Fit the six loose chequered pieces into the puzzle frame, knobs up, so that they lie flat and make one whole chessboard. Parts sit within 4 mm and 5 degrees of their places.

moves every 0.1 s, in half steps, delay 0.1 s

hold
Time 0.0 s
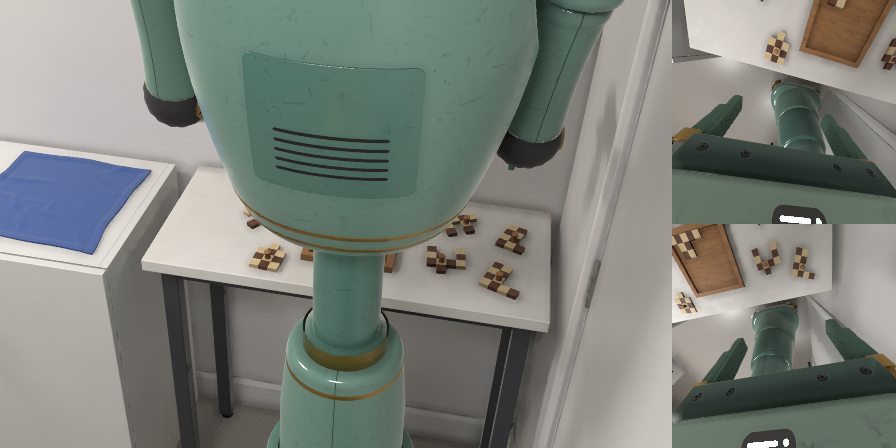C537 R567703572500600500599500485110e569646500 L481721583500600499599500484110e452646520

hold
Re518500502
hold
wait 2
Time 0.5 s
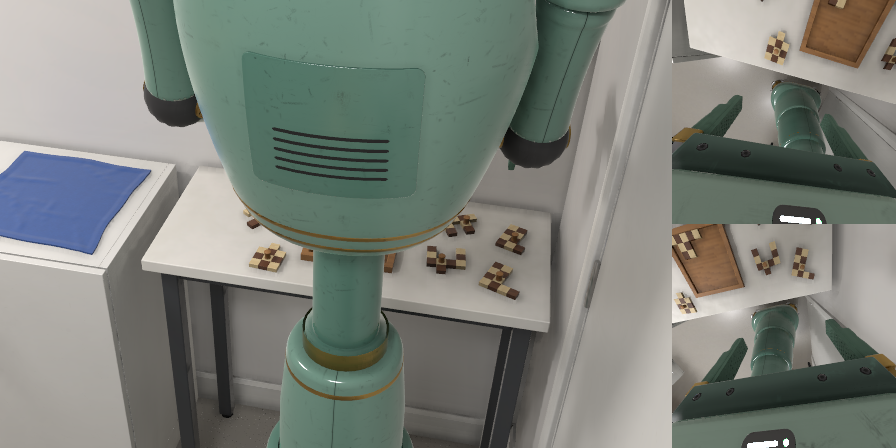C537 R567703572500600500599500485110e571646500 L481721583500600499599500484110e452646520

R500498498
hold
hold
B501501500
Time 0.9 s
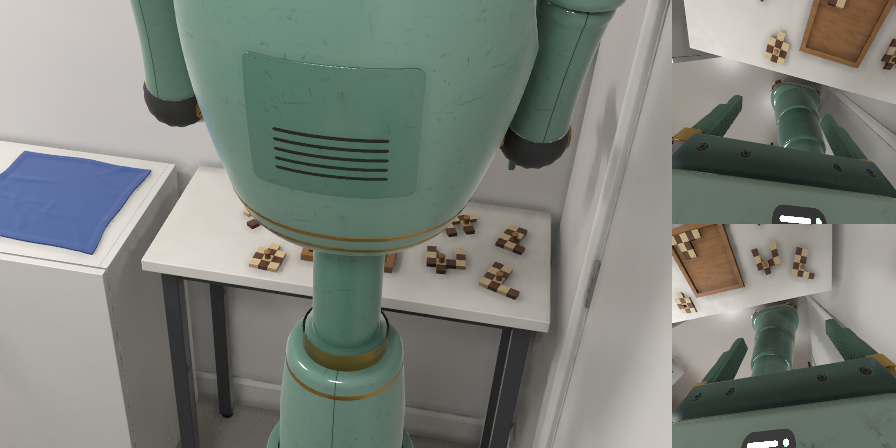C537 R567703572500600500599500485110e571646500 L481721583500600499599500484110e452646520

R500500500 B503507502
B508518506
B513529509
L490502504 B517539512
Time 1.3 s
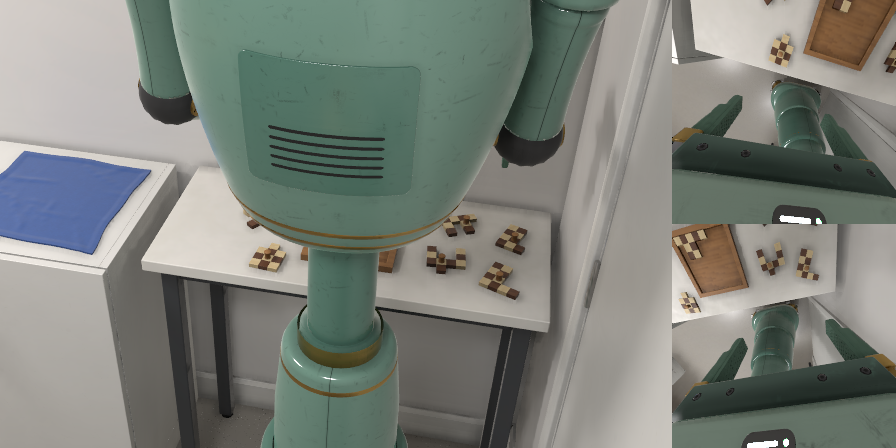C537 R563703575500600500599500486110e568646503 L476721585500600500599500485110e449646522

B521548514
B524554516
B525559518
B526561519
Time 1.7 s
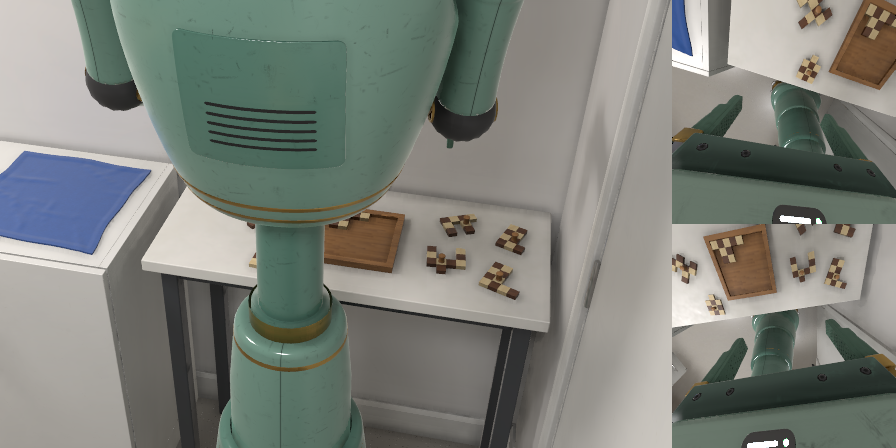C537 R538703590500600500600500490110e549646516 L452721596500600499599500490110e429646530

B526561519
B526559518
B524554516
B520547514
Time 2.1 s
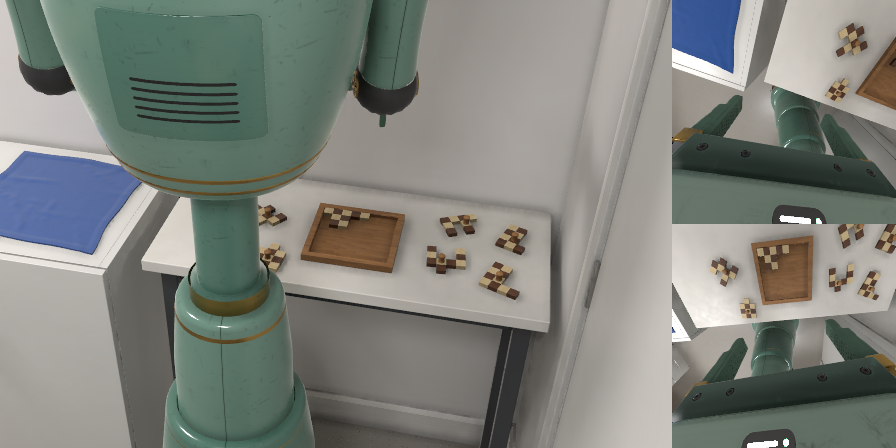C537 R509703606500600500600500496110e524646533 L422721607500600499600500495110e404646540

B516538511
B512528508
B508517505
hold
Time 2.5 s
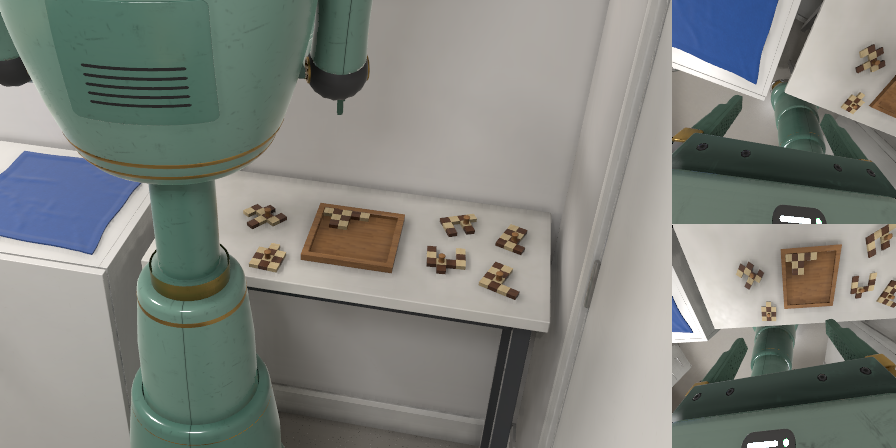C537 R492703614501600500600499499110e507646543 L405721613501600499600499498110e386646546

hold
hold
hold
hold
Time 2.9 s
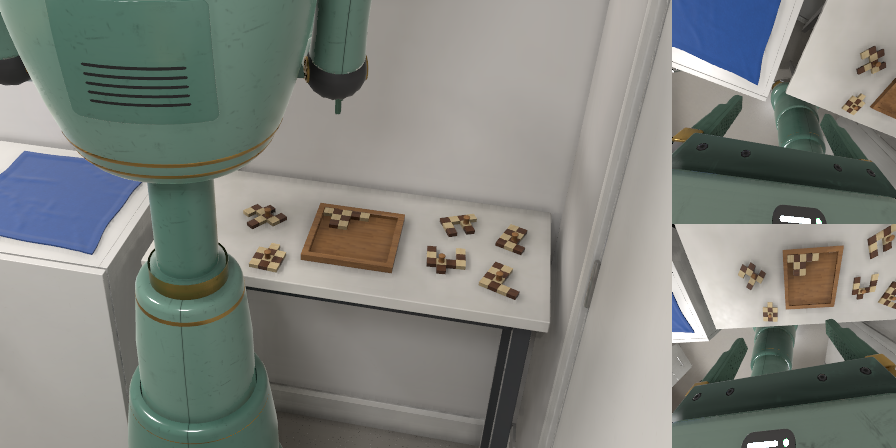C537 R492703614500600500600500499110e505646544 L405721613500600499600500498110e385646547

hold
hold
hold
hold
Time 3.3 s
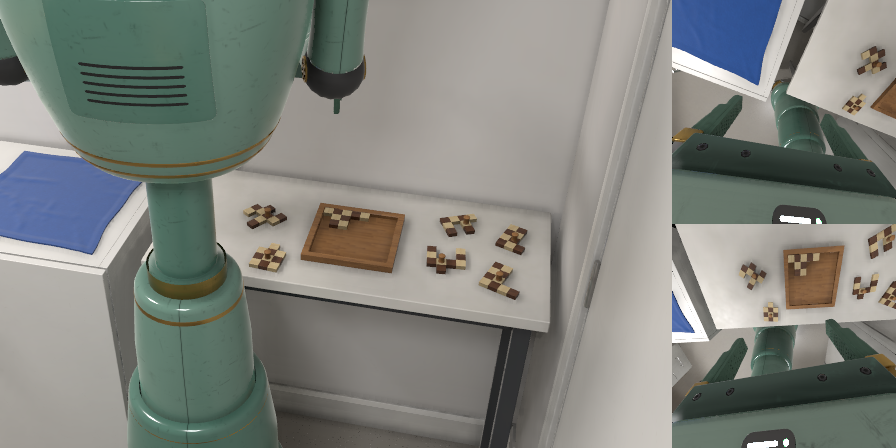C537 R491703614500600500600500499110e505646544 L405721613500600499600500498110e385646547

Le483498506
L500498500e462492516
L500498502e451488523
Le451484526
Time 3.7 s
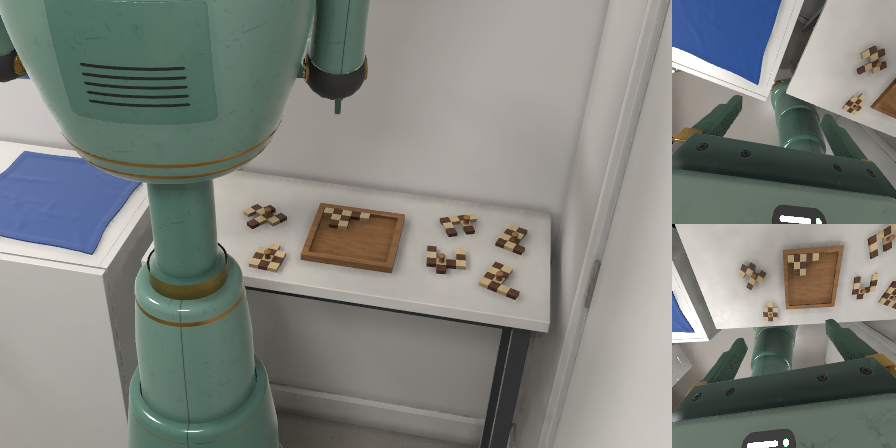C537 R491703614500600500600500499110e506646544 L405721613500600499600500498110e381645548

Le452482529
L502500498e454478531
R500498500500500500460 L502498498e460478532
R493492505500504500460 L500492500e471484521
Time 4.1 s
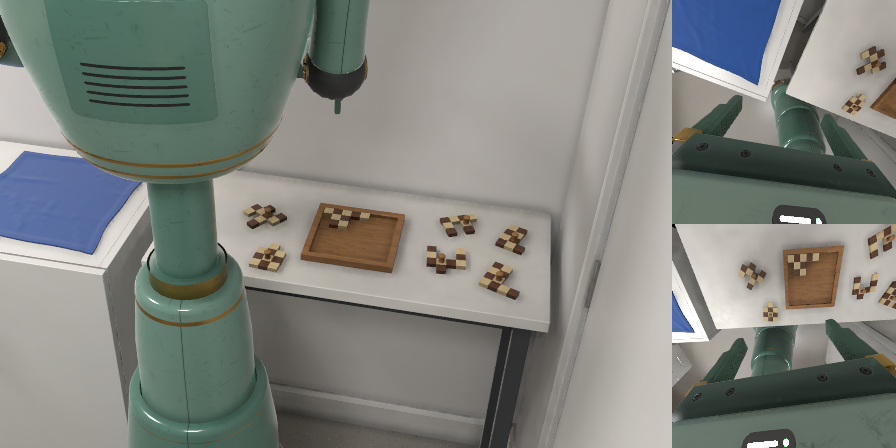C537 R491703614500600500600500499110e505646544 L405721613499600499600501498110e371642554

R486484513500510500460 L500484500
R475470527500520500468 L498470498
R461456540500528500500e473484543 L500454498
R447442554500538500500e478474564 L498438500
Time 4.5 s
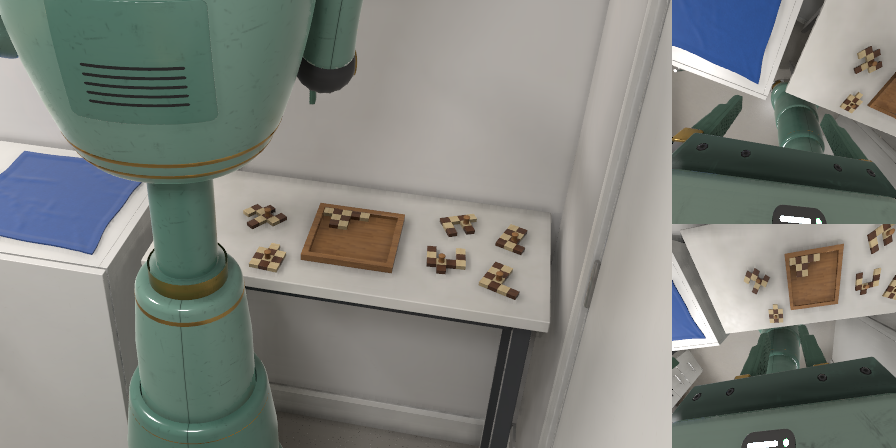C537 R488699619500600500599500488040e502645546 L405716613500600499600500499110e367640556

R438434565500546500500e475466576 L500426500
R440438564500546500500e469462573 L500418500
R450450553500538500500e477464560 L500416500
R466466534500526500500e485472543 L500416500
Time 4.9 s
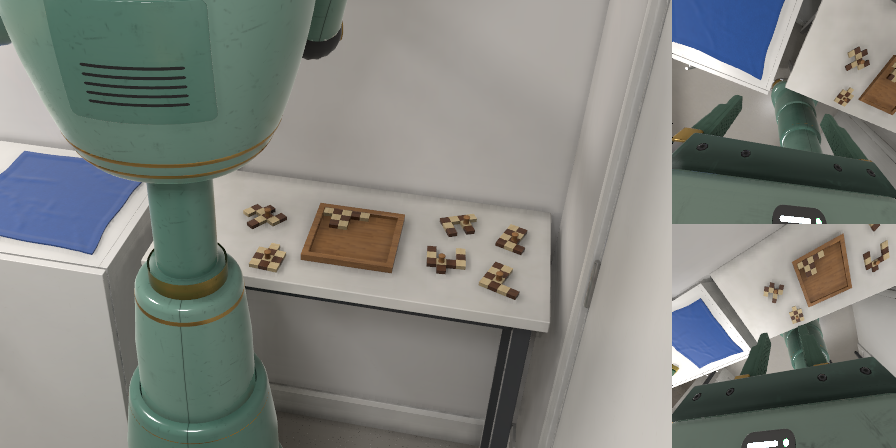C537 R475686631500600500591500458040e496639561 L405701613500600499600500498110e362638555

R480480520500516500500 L500418500e478480520
R491490509502508502500 L500430498e475478523
L500442500
L500458500
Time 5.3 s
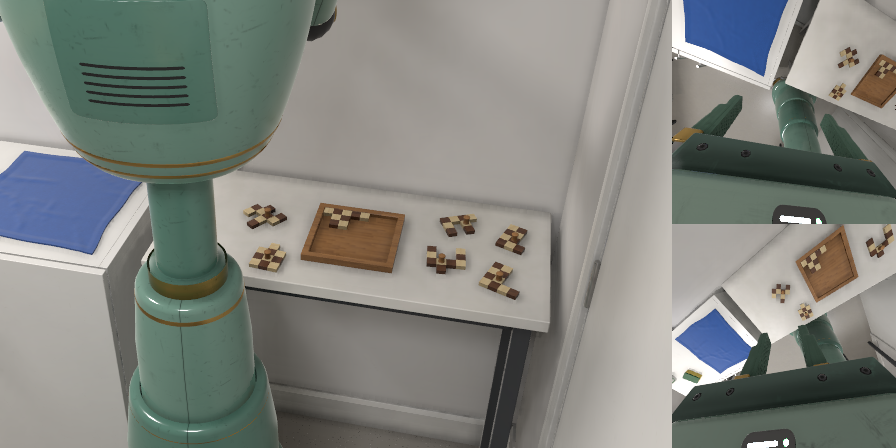C537 R471683635500600500586500449040e493634567 L405685613500600500600500498110e357635558

L502472500
hold
L500496500
hold
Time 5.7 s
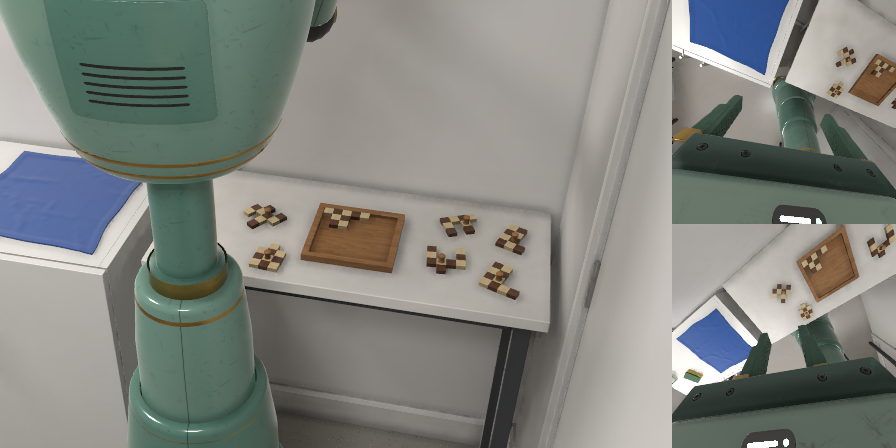C537 R471683635500600500586501449040e494634567 L405680613500600499600500499110e356633561

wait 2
R500504500 L500502498
R500510500e500508502 L500508498e494504503
R500516500e498516502 L502516498e489508509
R500524500e498526502 L500524500e489514509
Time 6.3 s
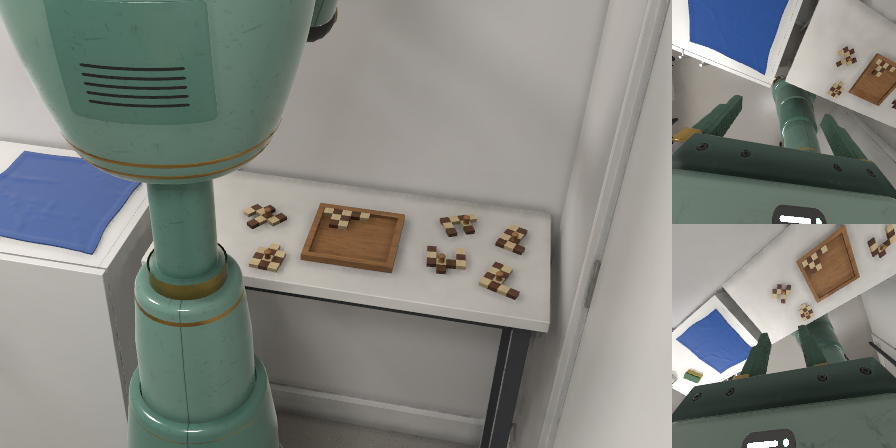C537 R471683636500600500586501449040e494635567 L405681613500600499600500498110e355633561

R500530500e500532502 L500530502e489522509
R500538498e500540500 L500538500e489530507
R500544498e500542500 L500544498e491534507
R500550498e502542502 L500550498e491534505
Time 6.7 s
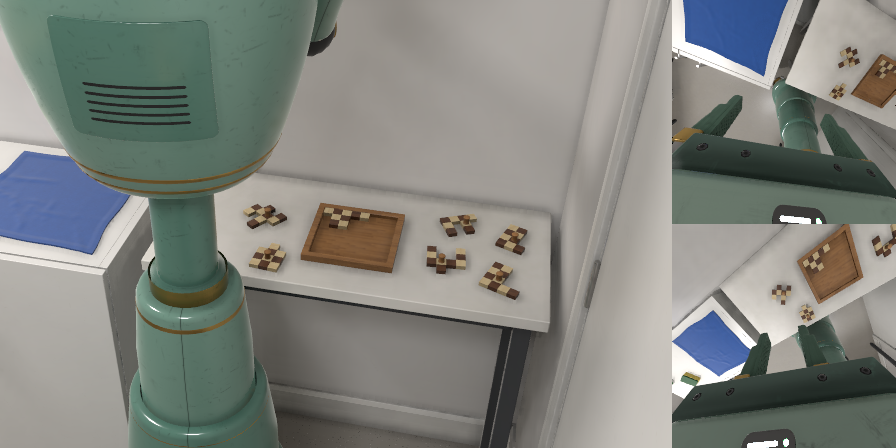C537 R471690636500600500586501449040e494642567 L405688613500600499600500499110e353637563

R500550500e504542502 L500550500e494536503
R500546500500500500500e502542502 L502546500e496538504
R500542500e500542500 L500542500e494538503
R500540498e498542500 L500540498e494536503
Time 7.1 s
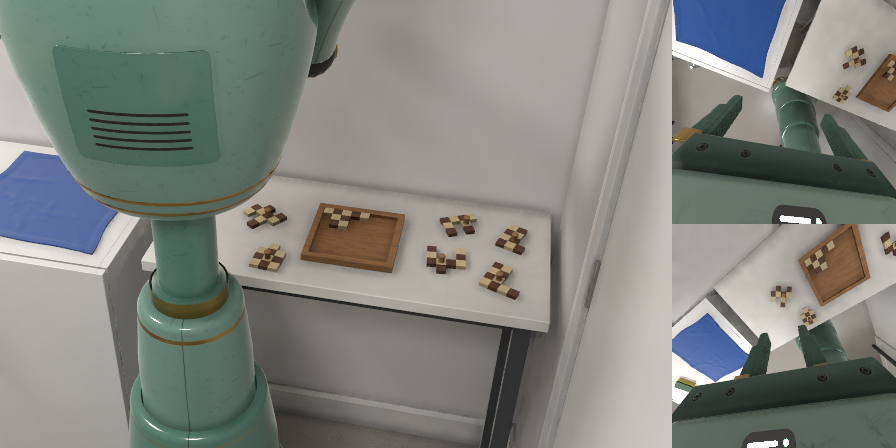C537 R471701636500600500586500449040e494651567 L405698613500600499600500498110e352645564

R500540498e500542500 L500540498e494536503
R500538500e500542500 L500538500e496536504
R500540500e500542502 L500540500e496538504
R500540500e498542500 L500540500e496538504
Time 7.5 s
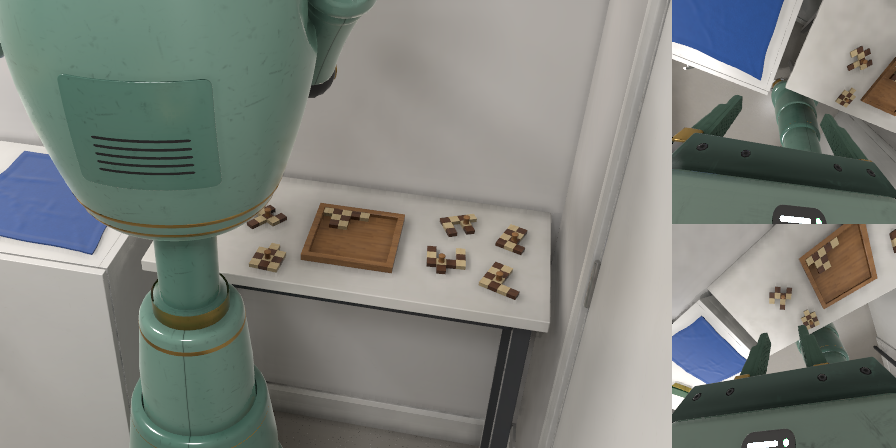C537 R471710635500600500586500449040e494660567 L405707613500600499600500499110e351653565

R500542498e500542500 L500544498e496538504
R500542498e500542500 L500542498e496536504
R500540500e500542500 L500540500e496536504
R500538500e498542502 L502538500e496536504
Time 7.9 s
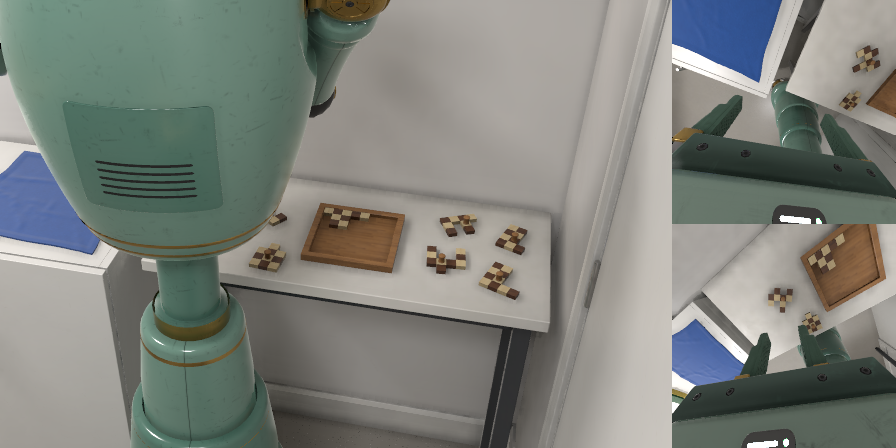C537 R471719635500600500586500449040e494669567 L405716613500600499600500499110e350661565

R500540500e500542500 L502540500e496538504
R500540498e500542500 L500540500e496538504
R500540498e500542500 L500540498e496538504
R500542500e500542500 L500542498e496538502
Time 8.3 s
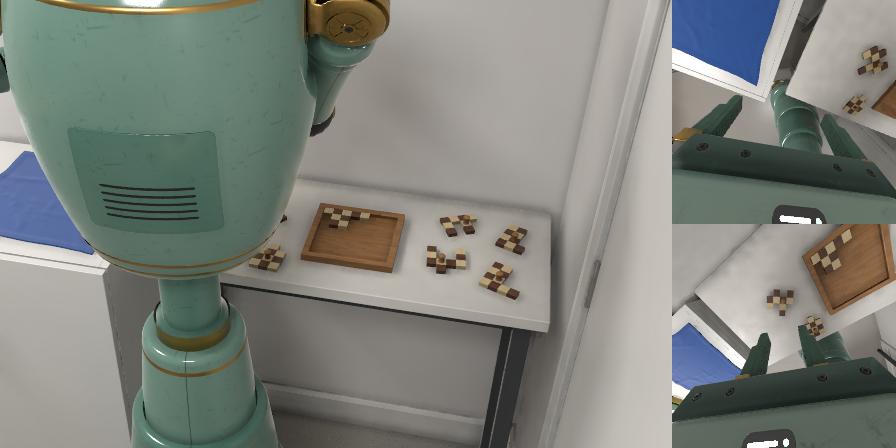C537 R471727635500600500586500449040e494678567 L405725613500600499600500499110e350669566

R500544500e500542502 L500542498e496538504
R500540500e500544500 L500540500e496538504
R500538498e498544500 L500538500e495538505
R500542498e498544500 L500542500e496538504
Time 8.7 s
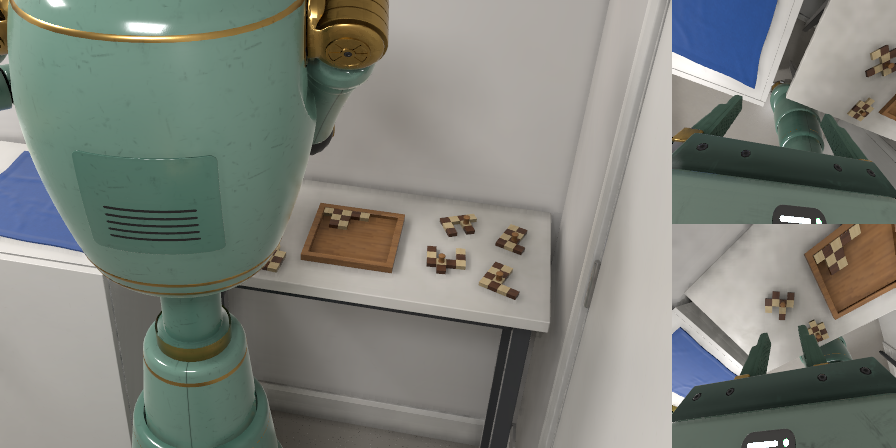C537 R471736636500600500586500449040e494687567 L405734613500600499600500499110e349677567

R500542500e500542502 L500540500e496538504
R500542500e504544502 L500540498e496538504
R502542500e508544503 L500542498e496538504
R502538498e508544503 L500540500e495538505
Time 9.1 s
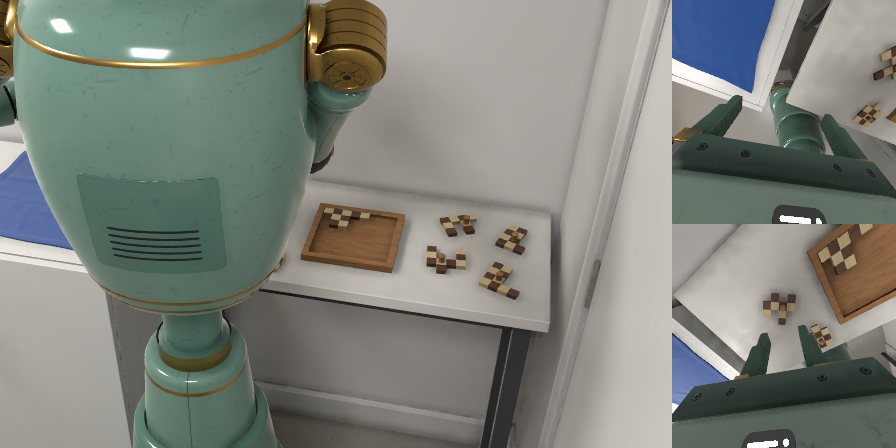C537 R471745636500600500586500449040e494696567 L405742613500600499600500499110e348685568

R500536498e505544505 L500538500e495538505
R500542498e507544505 L500540500e495538505
R500542500e505544505 L500540500e495538505
R500542500e502544502 L500542500e495538505
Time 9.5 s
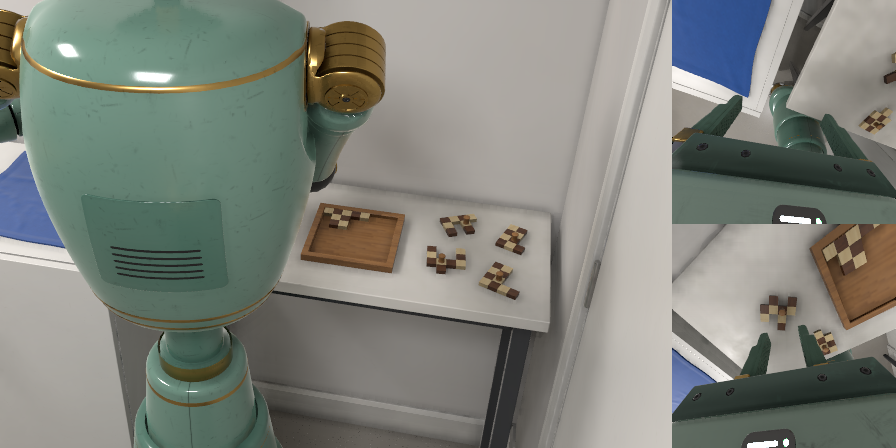C537 R471754635500600500586500449040e496705568 L405751613500600499600500499110e347693569

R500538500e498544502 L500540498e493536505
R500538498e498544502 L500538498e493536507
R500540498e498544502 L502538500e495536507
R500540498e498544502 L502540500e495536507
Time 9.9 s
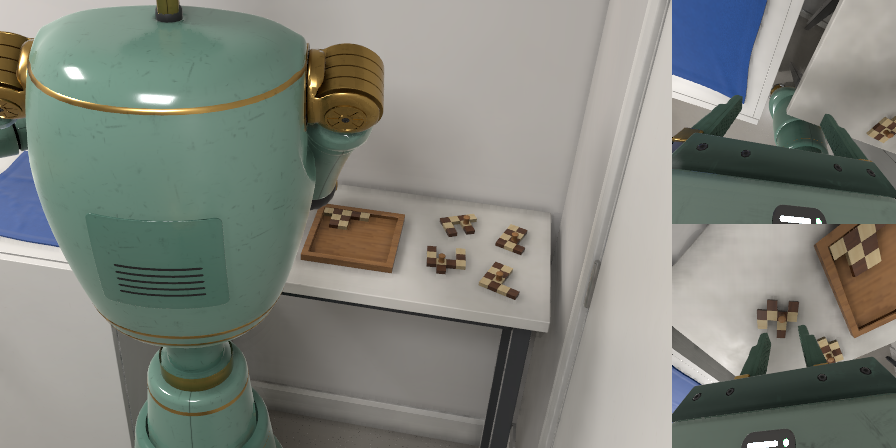C537 R471761636500600500586500449040e496715568 L405759613500600499600500499110e346701571

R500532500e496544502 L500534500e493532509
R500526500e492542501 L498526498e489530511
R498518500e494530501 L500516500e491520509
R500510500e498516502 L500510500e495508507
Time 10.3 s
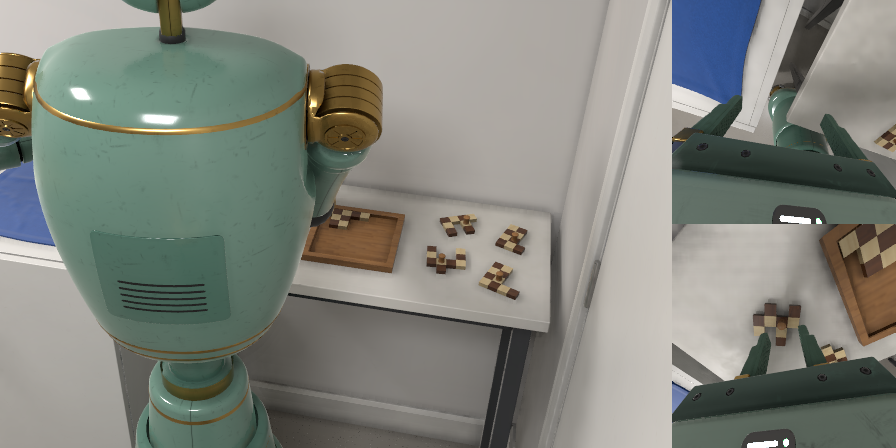C537 R471769635500600500586500449040e495724568 L405767613500600499600500499110e345708573

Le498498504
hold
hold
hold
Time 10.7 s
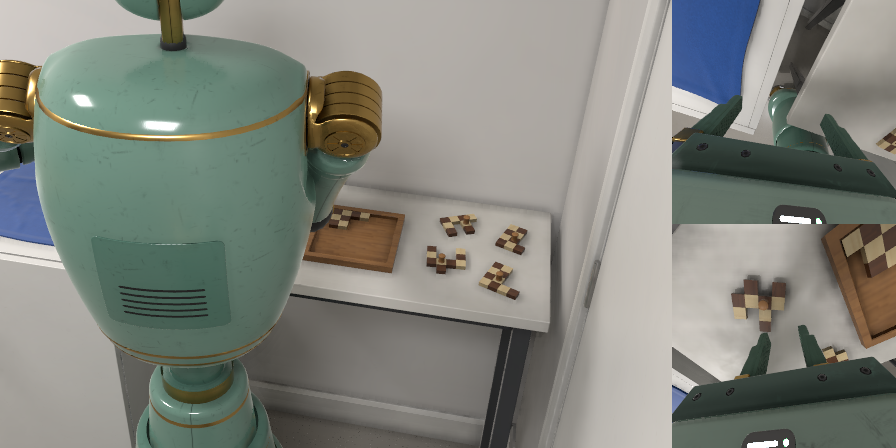C537 R471771636500600500586501449040e495726568 L405768613500600499600500499110e344708574

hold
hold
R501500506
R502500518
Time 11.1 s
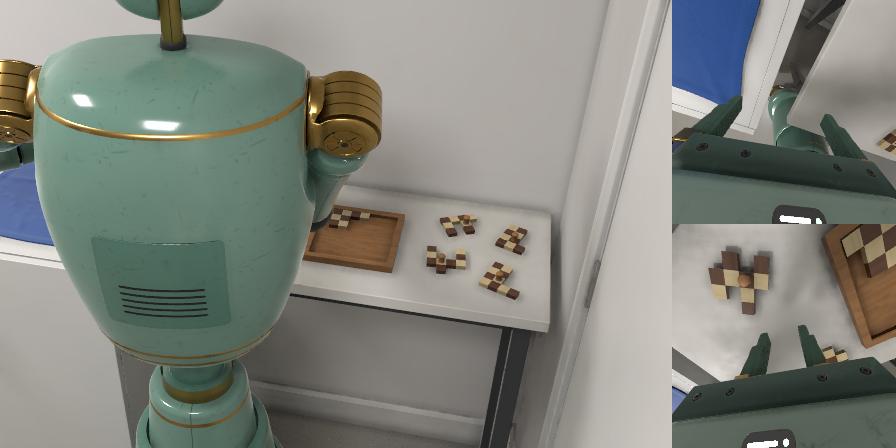C537 R471771636500600500586500449040e495726568 L405768613500600499600500499110e344708574

R504500537
R506500551
R507502563500500500500
R506508567
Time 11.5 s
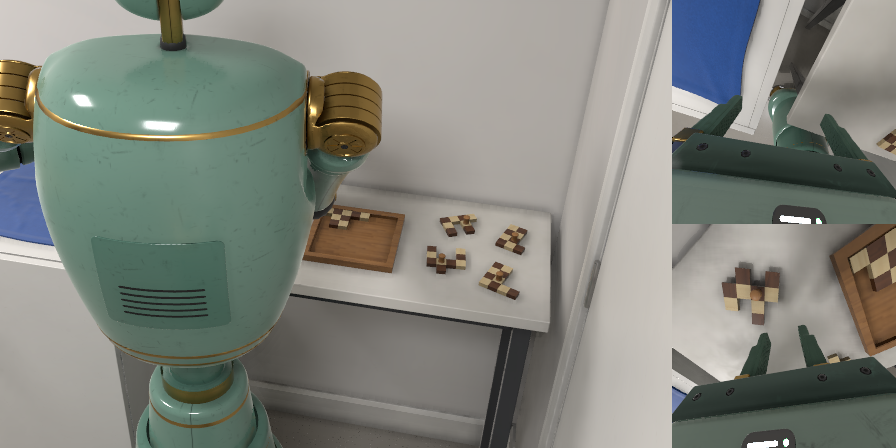C537 R472771643500600500586500449040e496722575 L405768613500600499600500499110e344708574

R505518559
R505526543502502500500
R503528525
R503526510
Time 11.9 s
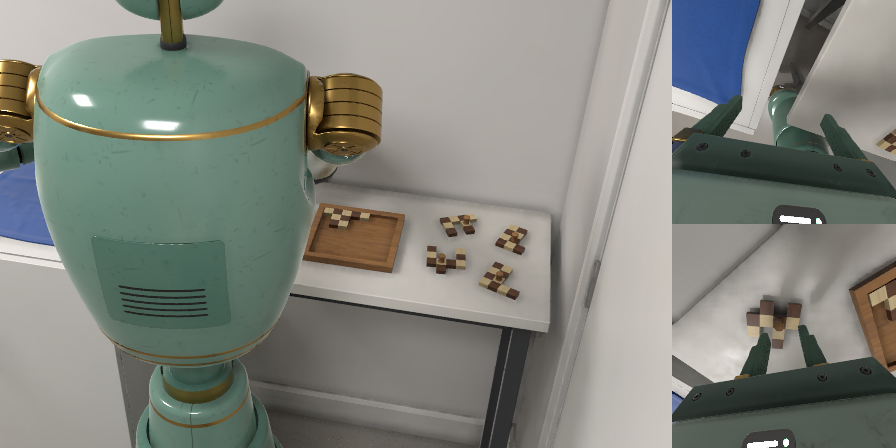C537 R473775655500600499586499449040e497711587 L405768613500600499600500499110e344708574

R500520502
R500512500
R500506500
hold
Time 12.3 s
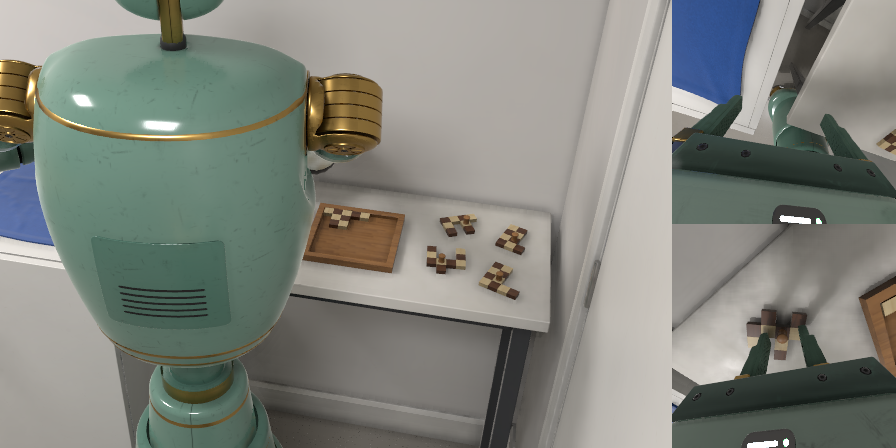C537 R473779656500600500586500449040e497709589 L405768613500600499600500499110e344708574

hold
R500498498500500500460
hold
hold
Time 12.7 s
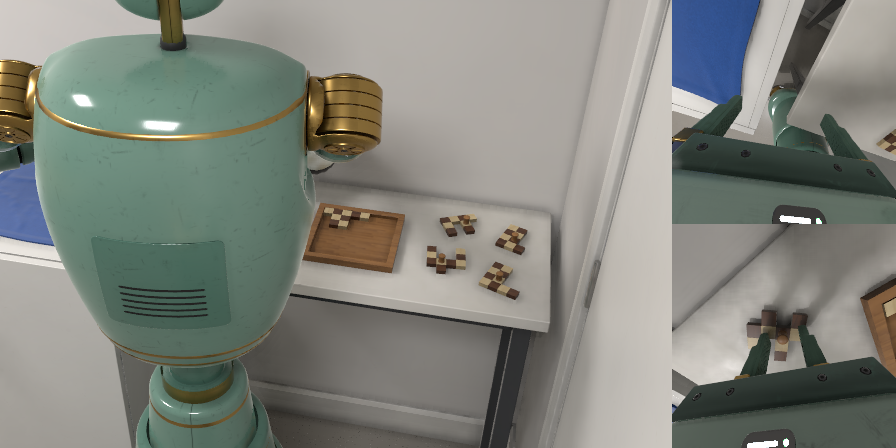C537 R473780656500600500586500449029e497709589 L405768613500600499600500499110e344708574

R500500500
R500498500
R500492500
R500482500
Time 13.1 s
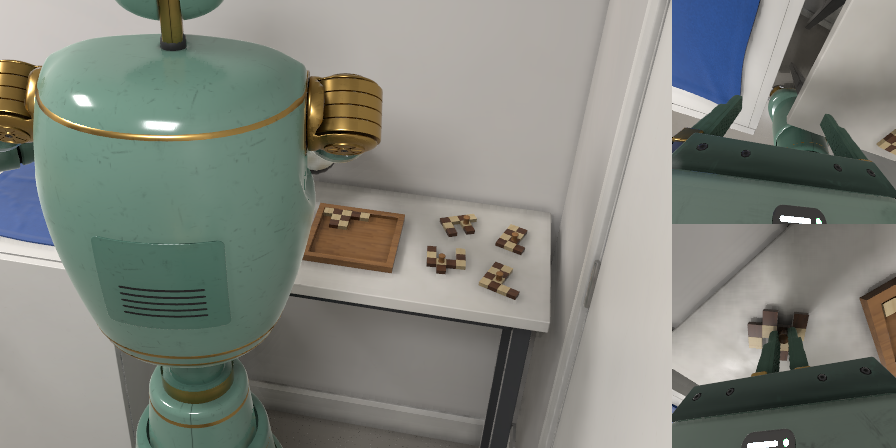C537 R473779656500600500586500449013e497709589 L405768613500600499600500499110e344708574

R498468500
R498458498
R498460498
R500468498
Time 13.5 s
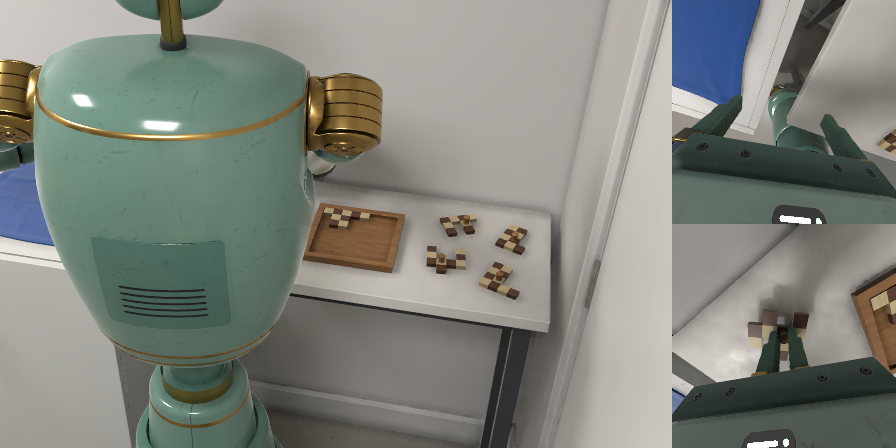C537 R473772656500600500586500449013e497711588 L405768613500600499600500499110e344708574

R500482500
hold
hold
hold
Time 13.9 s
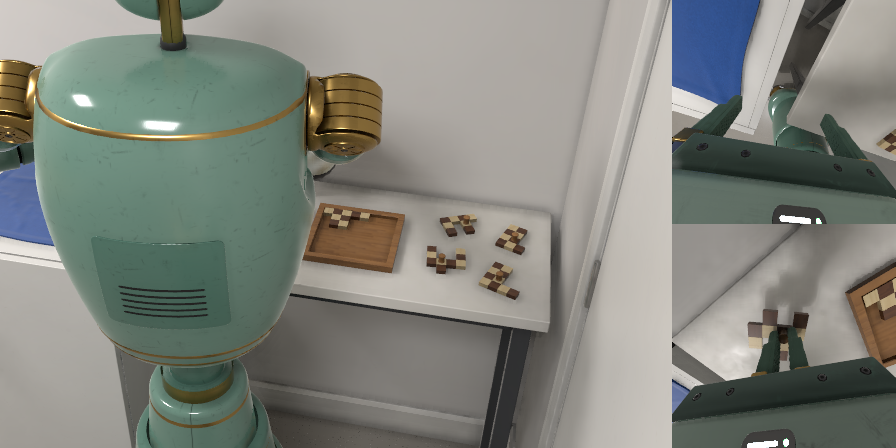C537 R473769656500600500586500449013e496711588 L405768613500600499600500499110e344708574

R505500491500502500500
R514500482500508500500
R528500465500518500500e516540464
R540498450500526500500
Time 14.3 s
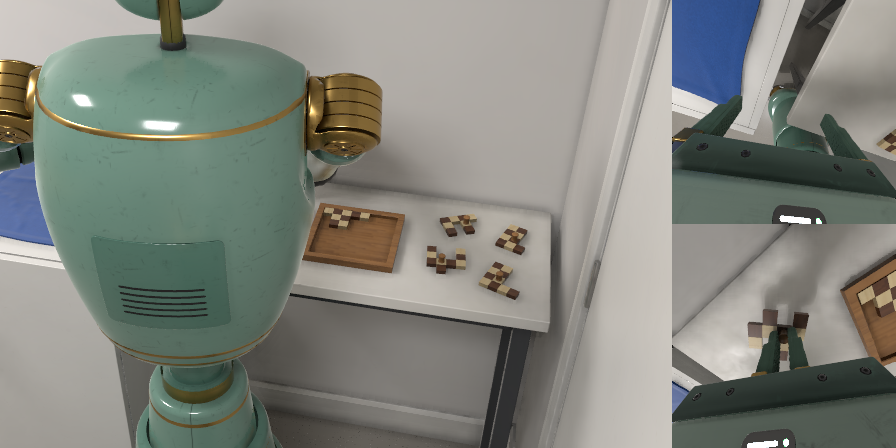C537 R475769654500600500584500445013e497713586 L405768613500600499600500499110e344708574

R554500432500534500500
R566502421498540500500
R570502416498544498500
R572502414498546498500
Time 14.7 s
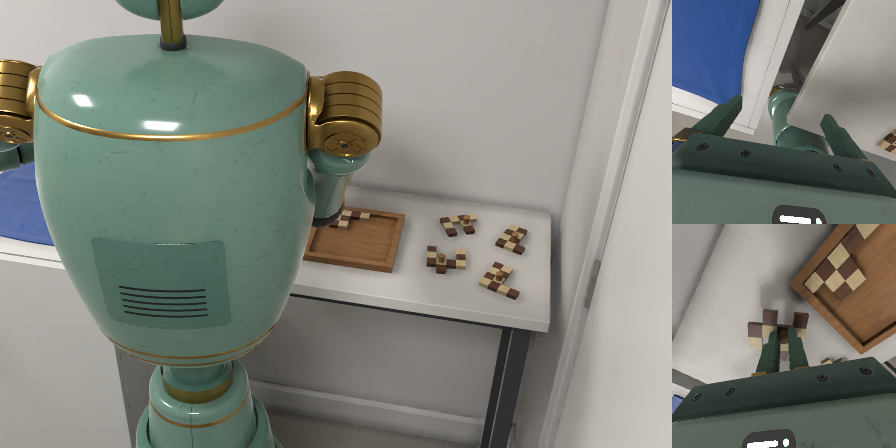C537 R487769639499600501566501425013e500725571 L405768613500600499600500499110e344708574

R573500412498546498500e507536420
R572502414498544498500e519530424
R570506418498542500500e522524428
R563512425498540500500e518518434
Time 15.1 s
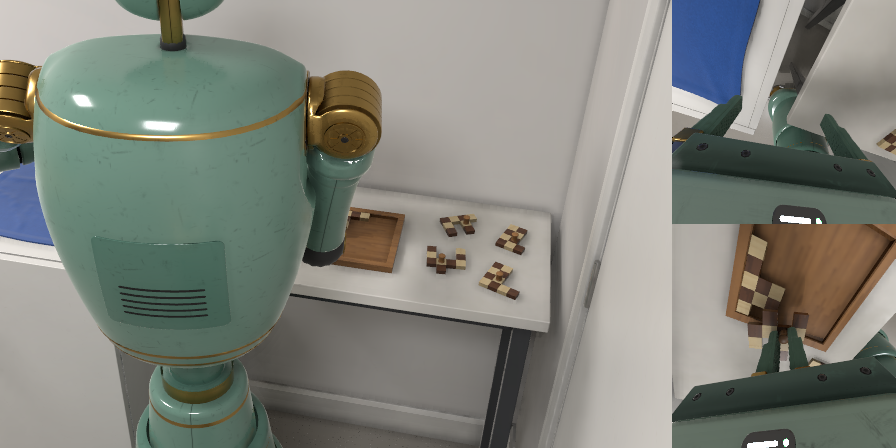C537 R502769621500600501539501408013e501733553 L405768613500600499600500499110e344708574

R552520438498534500500e517514442
R538526454498524500500e507508455
R523522473498514500500
R512514485500508500500
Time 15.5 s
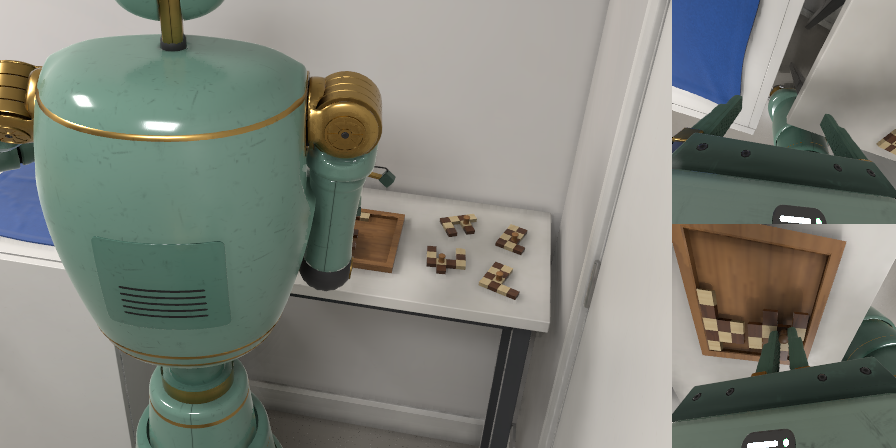C537 R512774609500600500518500402013e504736541 L405768613500600499600500499110e344708574

R505508495
hold
hold
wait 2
R500500496500502500500
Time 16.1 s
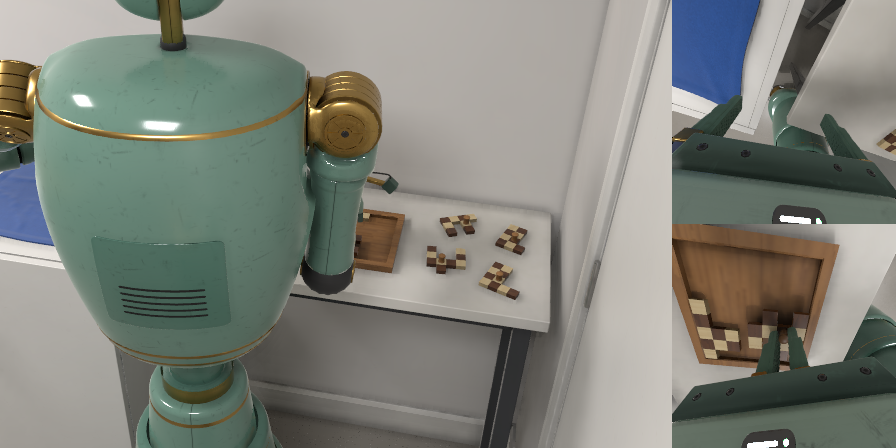C537 R513775608500600500516500401013e505736539 L405768613500600499600500499110e344708574

R500502496
R500504496
R500506498
R500506500
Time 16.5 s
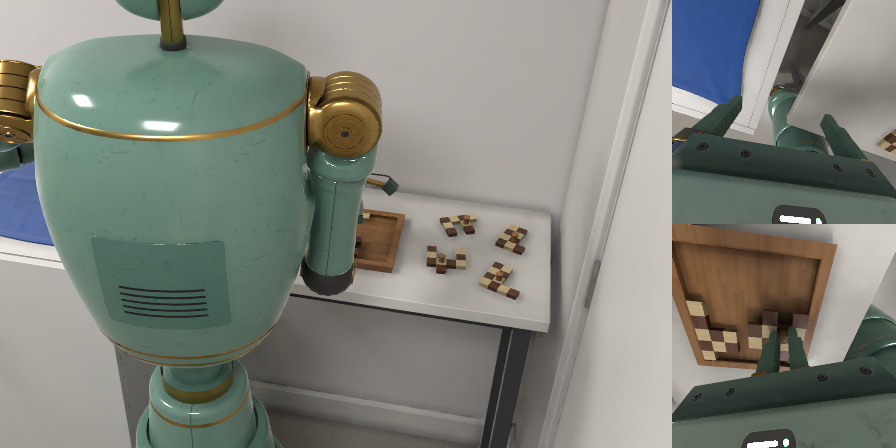C537 R513776608500600500515500401013e505736538 L405768613500600499600500499110e344708574

R500506500
R500506500
R500506498
R500506498
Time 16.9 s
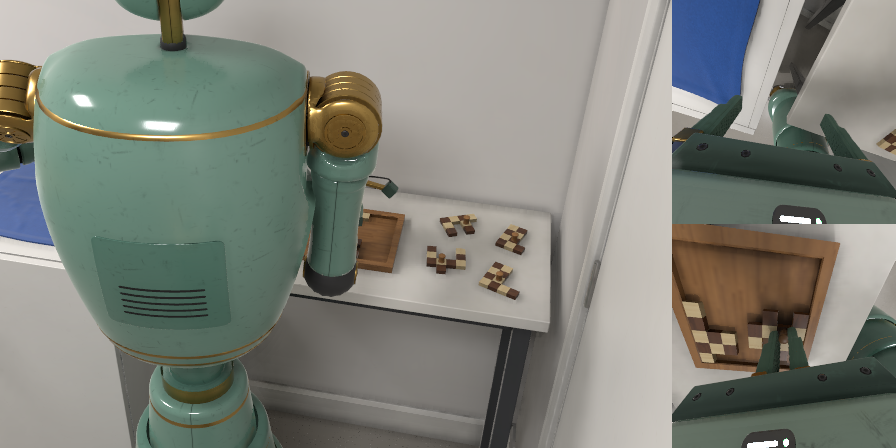C537 R513777608500600500515500401013e506737538 L405768613500600499600500499110e344708574

hold
hold
hold
R500500500500500500514
R500500500500500500509
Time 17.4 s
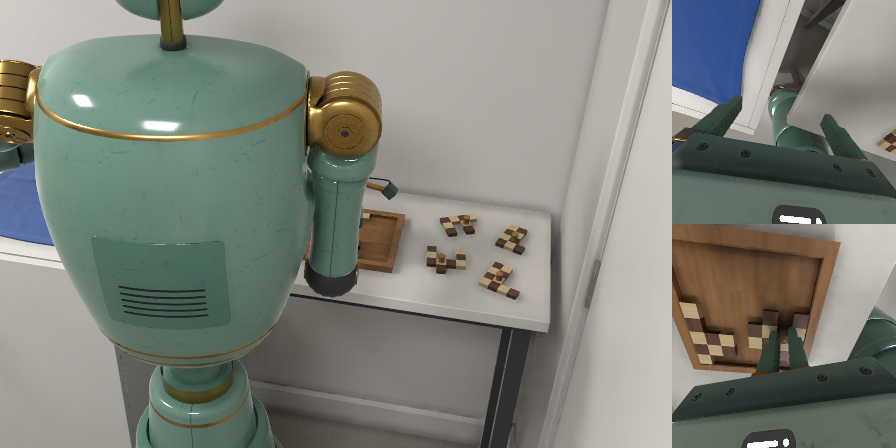C537 R513778608500600500515500401013e507737537 L405768613500600499600500499110e344708574

hold
hold
hold
hold
hold
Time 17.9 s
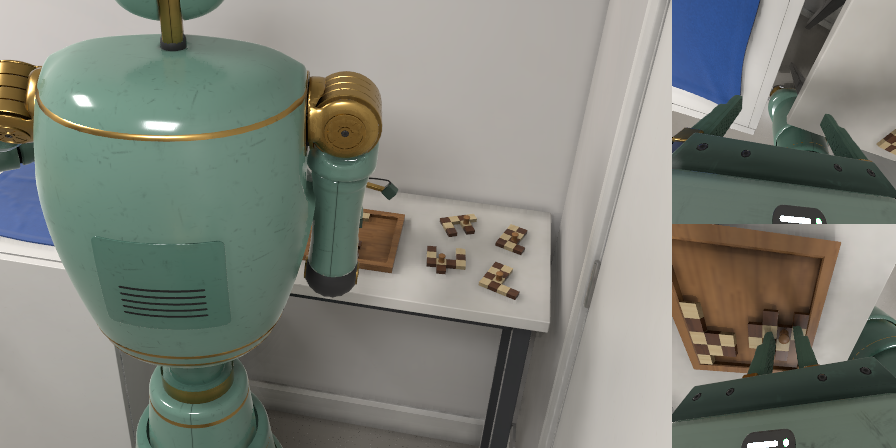C537 R513778608500600500515500401027e507737537 L405768613500600499600500499110e344708574

hold
R500494500
R500488500
R504476498
R511466495e485498508
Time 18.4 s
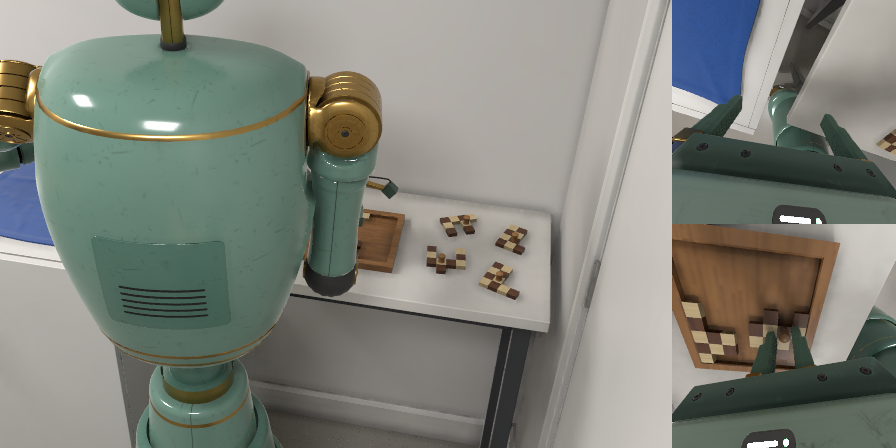C537 R513777608500600500515500401022e506736538 L405768613500600499600500499110e344708574

R527466491500502500500e495500507
R548474487500504498500e508500503
R571486482500504500518e520500498
R592494474498506500500e535502494
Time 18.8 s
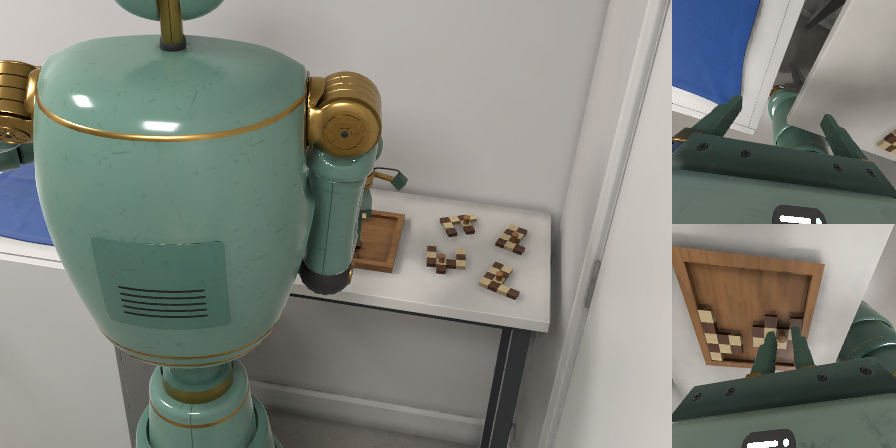C537 R519771606501600500513500401022e505736539 L405768613500600499600500499110e344708574

R604498470498506500500e547502491
R608500470500506500500
R608500472500506500500
R610498471500508500500
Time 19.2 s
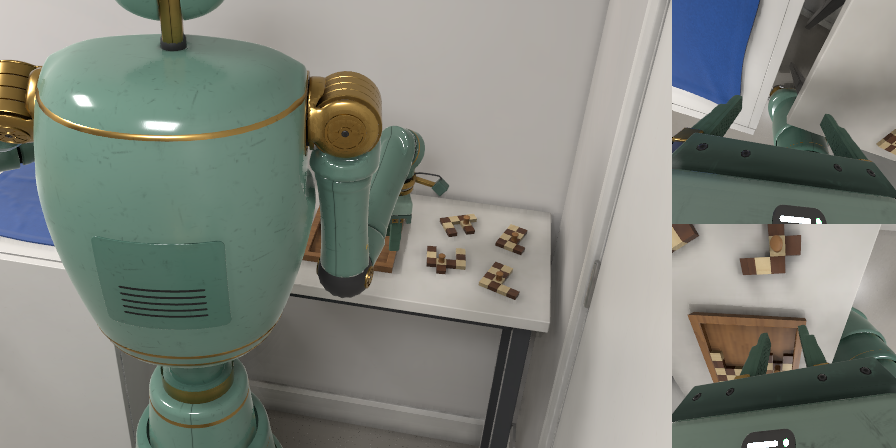C537 R539770600500600500509500400040e514737537 L405768613500600499600500499110e344708574

R608498470500508500500e566492488
R608498470500508498500
R608498470500506498500
R608498470500506500500
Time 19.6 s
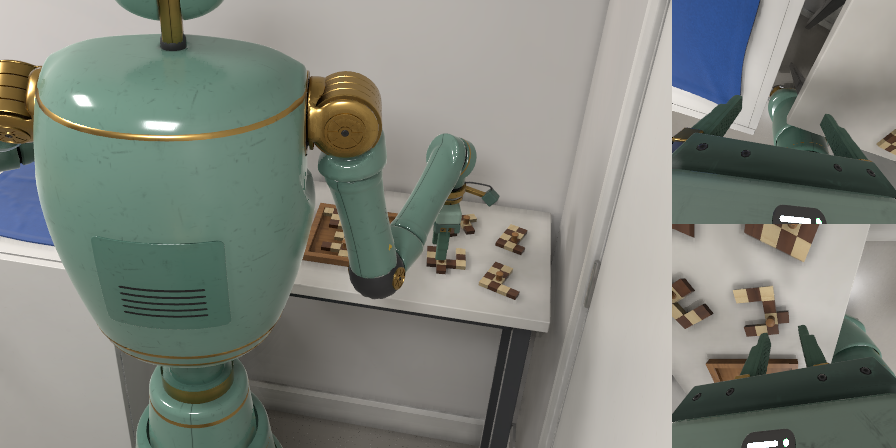C537 R562770594500600499504499400040e527735535 L405768613500600499600500499110e344708574

R600498471500506500500
R585498476502506498500
R565498481
R542498487500502498500
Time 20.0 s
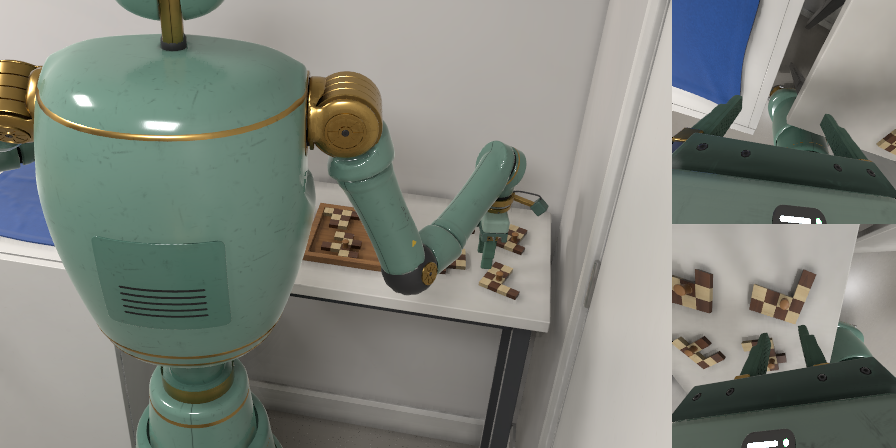C537 R583770588500600500500500400040e540731534 L405768613500600499600500499110e344708574

R521498492
hold
R502500500
R500500500
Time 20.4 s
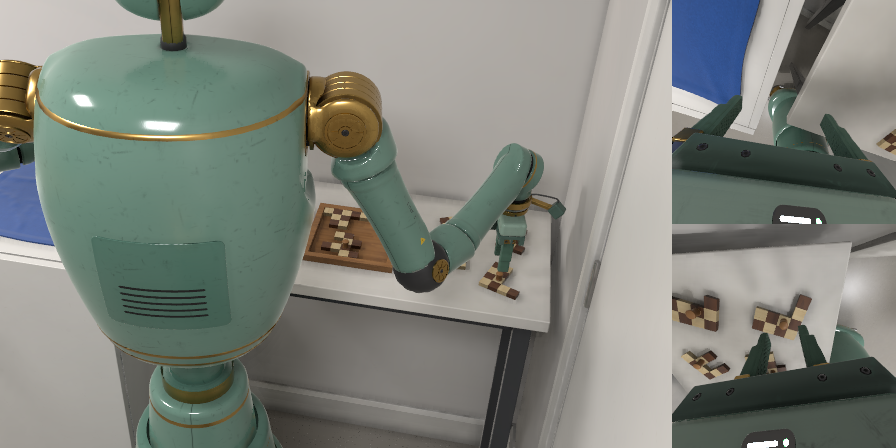C537 R589770587500600500499500400040e543729534 L405768613500600499600500499110e344708574

hold
R498504500
R500512500
R500524498
R500532498
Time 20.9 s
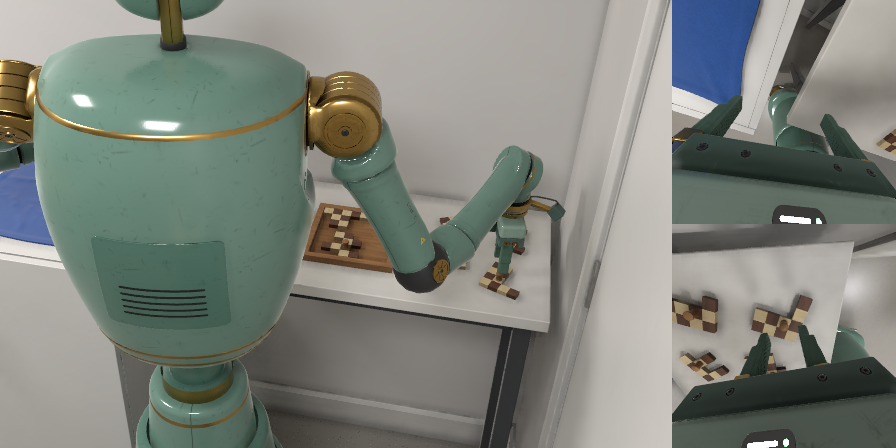C537 R589772587501600500499500400040e543729534 L405768613500600499600500499110e344708574

R500534500500502500494
R502530500
R500522500502500500494
R500514500
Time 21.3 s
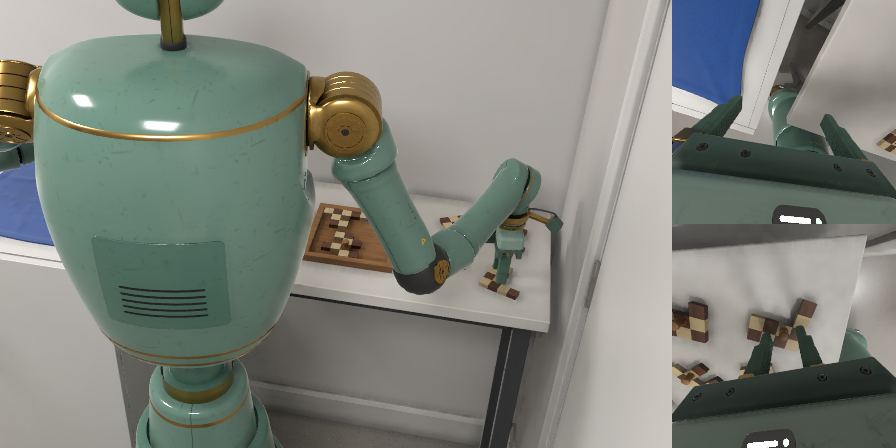C537 R590778587500600499498499400034e543729533 L405768613500600499600500499110e344708574

R498508500
hold
hold
hold
R500500500500500500472
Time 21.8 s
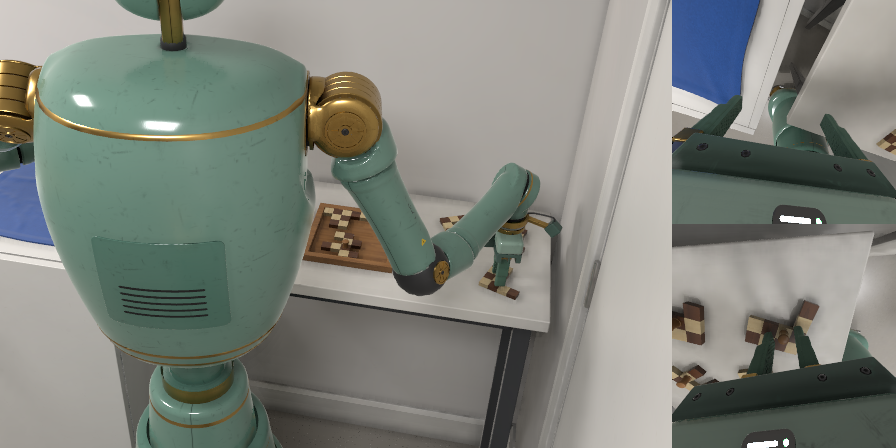C537 R589780587500600500499500400028e543730532 L405768613500600499600500499110e344708574

hold
hold
hold
R500494498
R500486498
